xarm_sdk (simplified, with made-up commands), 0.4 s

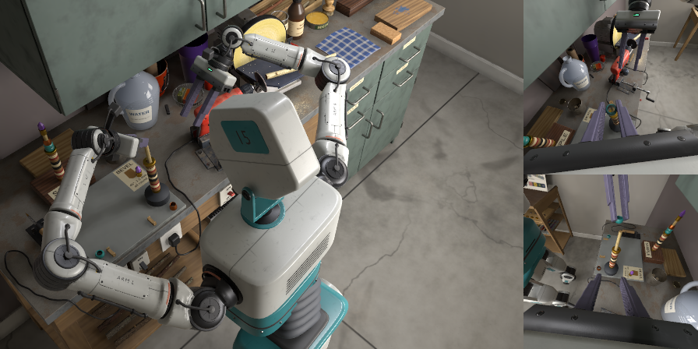R 488 -194 257, 6 66 -75, 100 -8 0, 44. L 505 -10 300, 23 -67 -70, -94 -34 1, 25. Base. Camera -377 598 1436, 38 -50 -78, -78 -63 2
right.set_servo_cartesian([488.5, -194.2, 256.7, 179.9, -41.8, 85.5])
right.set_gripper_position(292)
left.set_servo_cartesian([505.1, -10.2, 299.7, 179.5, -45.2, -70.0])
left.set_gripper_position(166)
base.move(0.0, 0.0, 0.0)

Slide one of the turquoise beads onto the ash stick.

right.set_servo_cartesian([488.5, -194.3, 256.6, 179.9, -41.8, 85.5])
left.set_servo_cartesian([512.8, -35.4, 283.6, 180.1, -45.1, -70.4])
left.set_gripper_position(1)
